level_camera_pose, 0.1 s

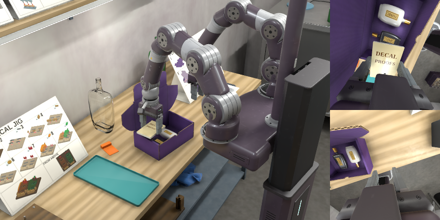R 145 922 1597, 0 100 1, 68 0 73, 41. L -68 973 1403, -1 100 -1, 81 0 -58, 74. Base. Camera 1882, 0 53 85, 100 1 0
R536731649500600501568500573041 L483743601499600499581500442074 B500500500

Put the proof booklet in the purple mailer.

L492744612500600500576500435064
